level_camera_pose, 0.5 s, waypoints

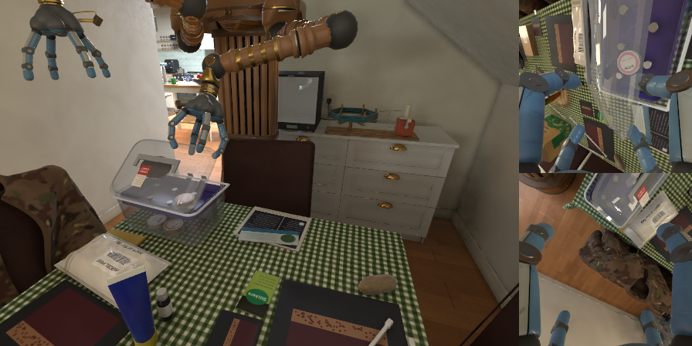R -584 50 851, 3 100 -7, -50 -4 -87, 195, tips 0 -110 179, 109 0 179, 0 109 179, -109 0 179. L -208 277 780, -21 84 -50, -43 38 82, 110, tips 0 65 178, 64 0 179, 0 -65 179, -65 0 178. Camera 572, -1 42 91, 100 1 0
R354512463503600493450496413195t500500500i500500500m500500500r500500500 L448569445479584450457538582110t500500500i500500500m500500500r500500500

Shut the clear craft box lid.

R354513463503600493450496413195 L452587456476579443456543578110t500499501m500499500r500500501
